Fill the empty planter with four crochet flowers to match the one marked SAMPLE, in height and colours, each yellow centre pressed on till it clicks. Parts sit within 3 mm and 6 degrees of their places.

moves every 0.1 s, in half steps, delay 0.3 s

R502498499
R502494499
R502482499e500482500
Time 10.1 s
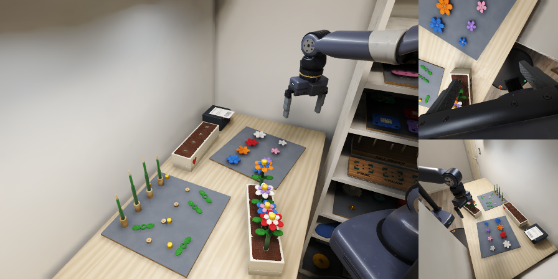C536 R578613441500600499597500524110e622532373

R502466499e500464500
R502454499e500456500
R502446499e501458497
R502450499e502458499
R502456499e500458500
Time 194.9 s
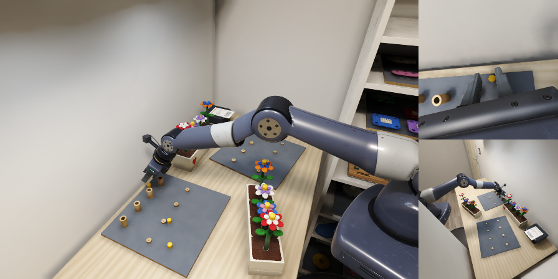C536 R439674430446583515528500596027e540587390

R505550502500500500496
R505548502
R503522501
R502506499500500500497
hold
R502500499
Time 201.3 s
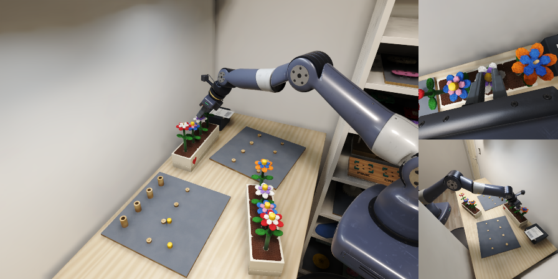C536 R489645497449583525544500590015e568567420

hold
R504512496
R504504496
R503496496
R501492497
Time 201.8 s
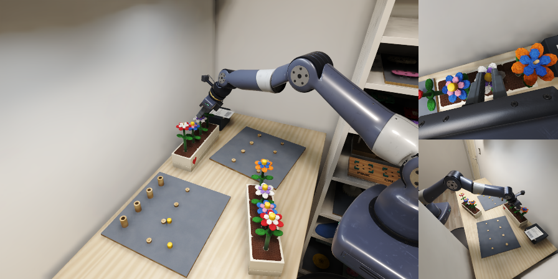C536 R489645497449582525544500590015e568567420

R502490499
hold
hold
hold
R502502499
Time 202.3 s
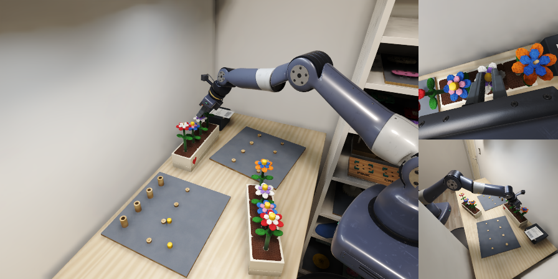C536 R489644497450583524544500590015e568567420

R502506499500502500510
R502504499500502500509
hold
hold
R504494496
R519476484500496500500
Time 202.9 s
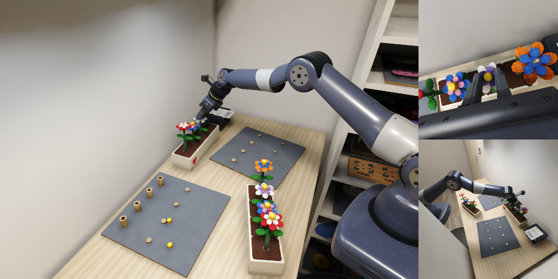C536 R489645497450583525545500589024e568567420

R532456466500494500500
R537456435500490500500
R529472407501486497503
R515492392501484497500
R503508385499484498500
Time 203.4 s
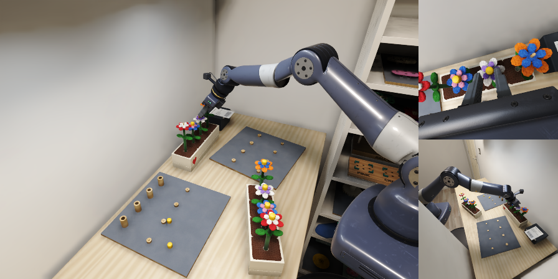C536 R493639492449583523542500591024e572554415

R492522386499484498500
R485528389498484496500
R479534392498484496500
R477534395499484498500
R474540394499484498500
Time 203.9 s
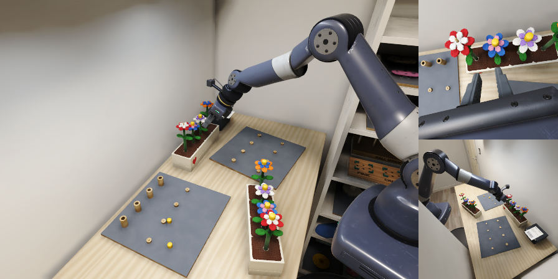C536 R494640462448584516529499596027e572540403

R471540398499484498500
R469544399499484498500
R468544400499484498500
R466546401499484498500
R464546402499484498500
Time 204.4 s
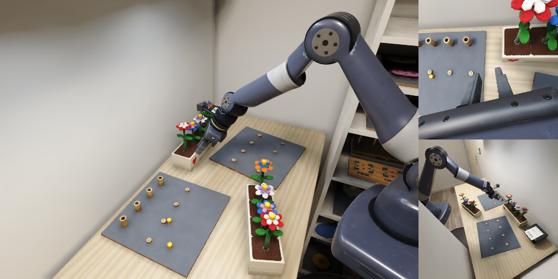C536 R487651434448585508514499599027e564541394

R461546405499484498500
R458546407500484500500
R457548410500484500500
R455548411499484498500
R453542425497486499500
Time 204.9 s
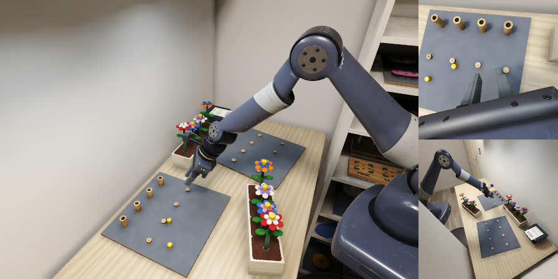C536 R476664408449586500499499600027e553548384

R457534441498488501500
R471518465
R486506485500498500500
hold
hold
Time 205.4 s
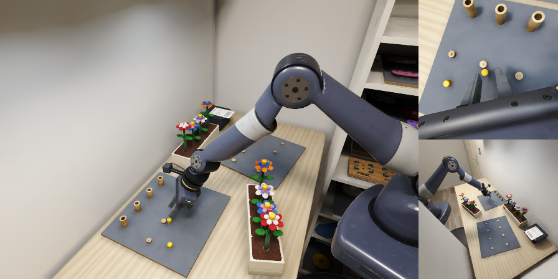C536 R464676388450587493487500599027e543558376

hold
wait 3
R504496503
hold
R503498501
hold
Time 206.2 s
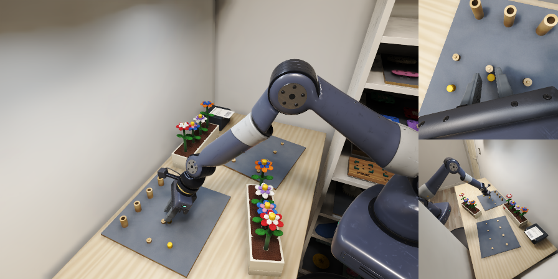C536 R463676387451587493486500599027e543559376

hold
R504516500
R506532499500500500496
R504530500
R502516499501500502497
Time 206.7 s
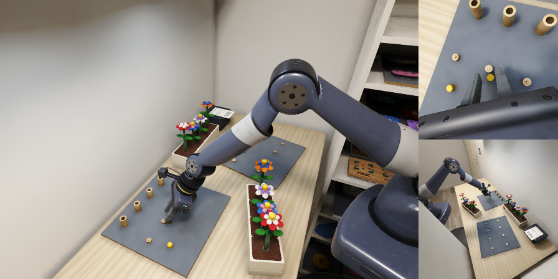C536 R463678387451587493486500599027e543560376

R502506499
R502502499
R503500501
hold
hold
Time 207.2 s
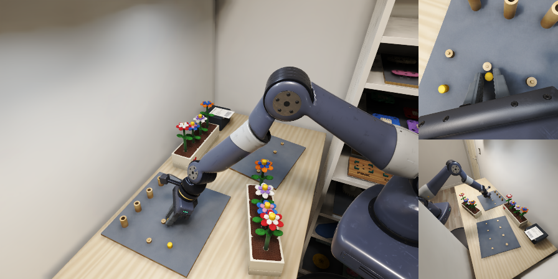C536 R464683387450586493486500599020e541564377

R502498499500500500496
hold
R502498499500500500496
R503498501500500500496
hold
R503498501500500500496
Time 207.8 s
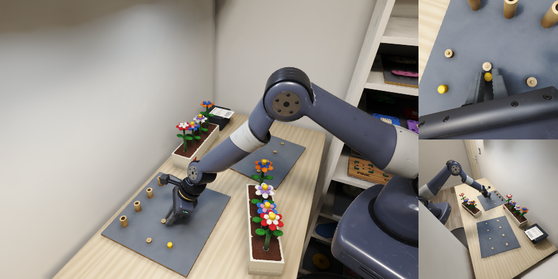C536 R464683387450587493486500599016e541564377

R502498499500500500505
hold
hold
hold
R504476503500498500490
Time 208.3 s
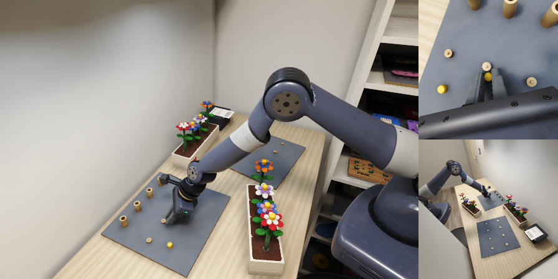C536 R463683387451587493487500599015e541564377

R504454509500500500500
R509432536500508500500
R516422563500516500500
R520420580498520501500
R519426587500522500500
R519430591500522500500
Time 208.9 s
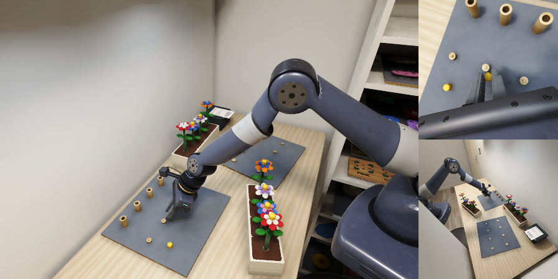C536 R465672392450587495490500600015e546554379

R520432593500522500500
R520434593500520500500
R519436596500520500500
R518438598500522500500
R518440598501522502500
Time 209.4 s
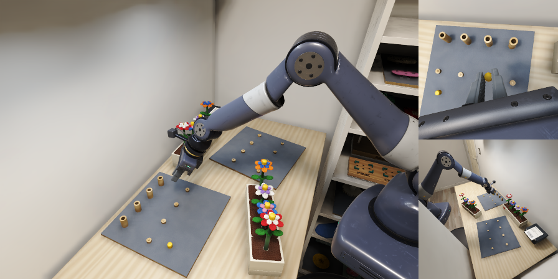C536 R469653416450587505510500600015e556545387

R516442599503522501500
R516444599502522499500
R514446603500522500500
R510454600500520500500
R505470582500516500500
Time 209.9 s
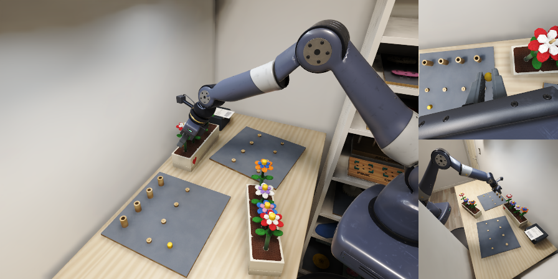C536 R473637443452587515530500596015e562543394

R499484556501512502500
R496496531
R494500514500504500500
R498500505500502500500
R500498500
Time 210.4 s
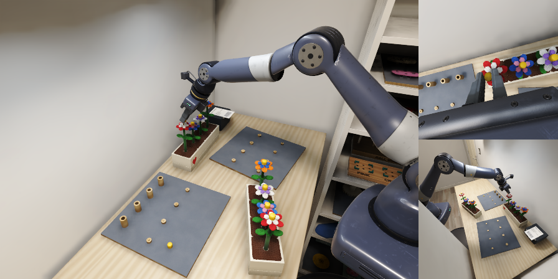C536 R474629464455587522544500590015e562549402

hold
hold
hold
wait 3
R501506497
R503514496
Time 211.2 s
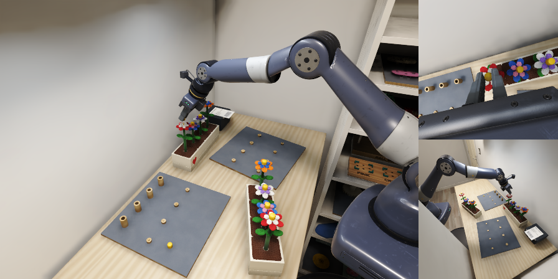C536 R473630466455587522545500590015e562550402

R504518498
R503516501
R502514499
R502512499
R504506498
hold
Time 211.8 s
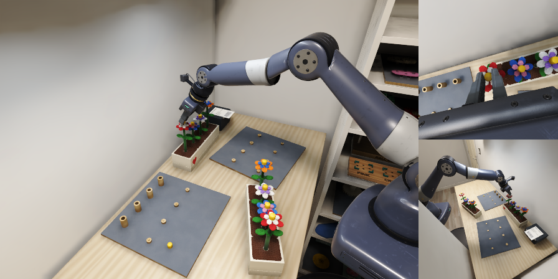C536 R473634465455587522545500590015e561552403

hold
hold
R502508499
R502514499
R504518498
R505522497
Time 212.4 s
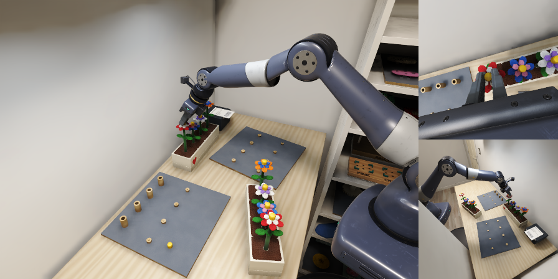C536 R473635465455586522545500589015e561552403

R504522498
R504520498
R504510498
R505502497
R504494498
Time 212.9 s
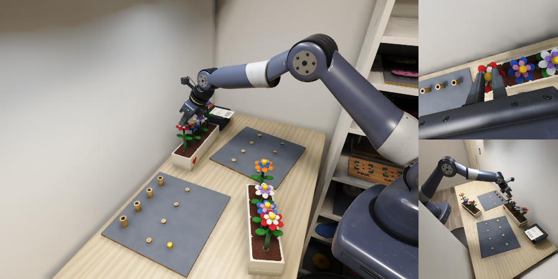C536 R473635465454586523545500590015e561553403

R504490498
R502488499
hold
hold
hold
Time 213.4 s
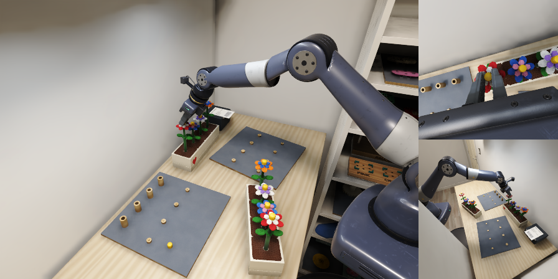C536 R473634465455587522545500590015e561552403

R502504499
R502508499500500500510
R502506499500500500509
hold
hold
R506496499
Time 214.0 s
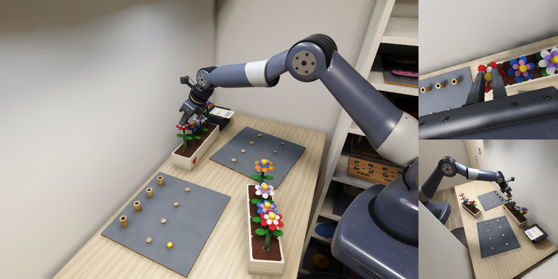C536 R473635465455587522545500590020e561553403

R513482494
R522466482
R537458453501504502500
R544462422501506502503
R535478400501506502500
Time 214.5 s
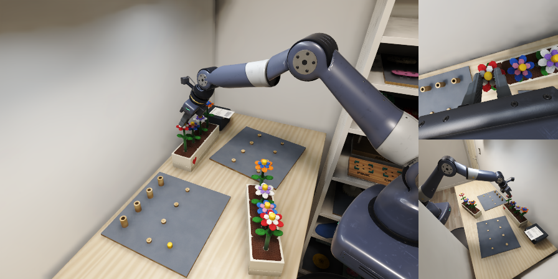C536 R475633464455587522545500589024e563548401

R520502394501506502500
R507520389500506500500
R499526391500506500500
R492534394501506502500
R490540395501506502500
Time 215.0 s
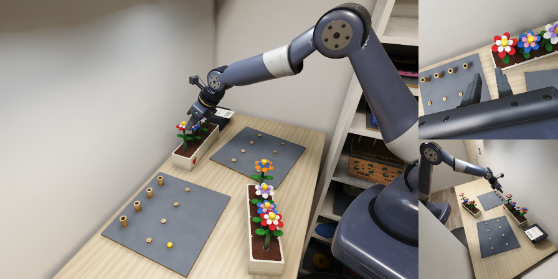C536 R482628441455586526549500587027e569532386

R486544395499506503500
R485546398499506503500
R484550401501506502500
R482552402501506502500
R478554403499506503500
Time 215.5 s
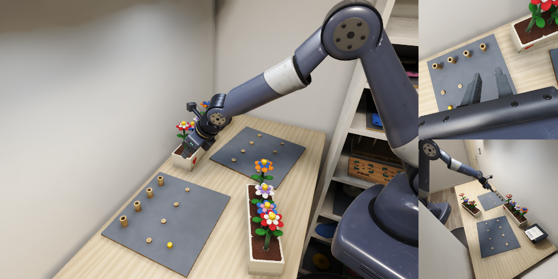C536 R479639413455585529554500584027e563532373

R478556406499506503500
R478558408499508503500
R479560410499508503500
R478564412501506502500
R478566420501506502500
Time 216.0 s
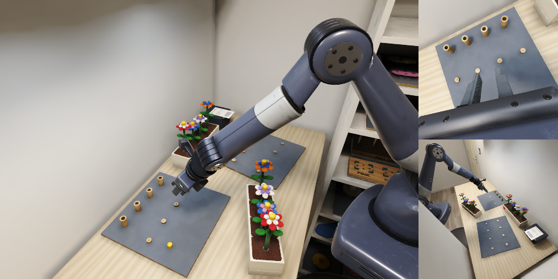C536 R473654387456584533559499581027e552541360

R483556439
R490540462498504501500
R496526479
R500516491
hold
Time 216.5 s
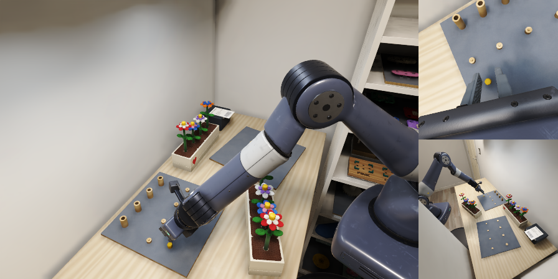C536 R467670367457583536563500577027e543554348

hold
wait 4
R501498502
hold
hold
hold
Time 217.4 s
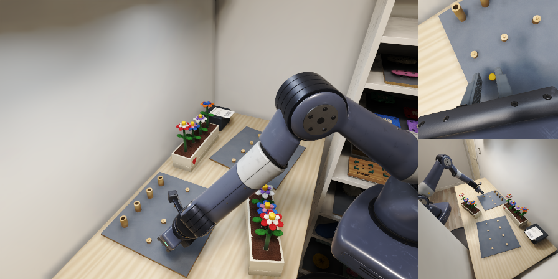C536 R467673365457583536564500577027e542556348

R504526503
R504552504500500500496
R504548503
R503522501501500502497
R503508501
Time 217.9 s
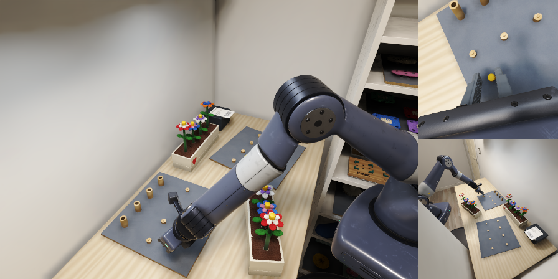C536 R467679366457583536564500577023e540560348

R503502501500500500500
hold
hold
hold
R502498499500500500496
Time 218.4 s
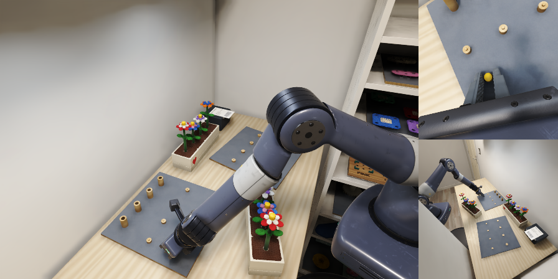C536 R467683366457583536564500577020e538563348

hold
hold
R503498501500500500496
hold
R501498502500500500496
R501498502500500500505
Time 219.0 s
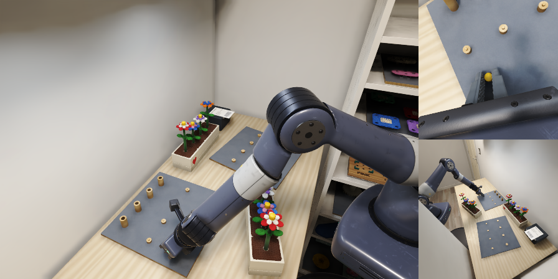C536 R467682366457583536564500577015e538563348

hold
hold
R504468504500500500490
R505440515
R513426545500502500500
R521430572500504500500
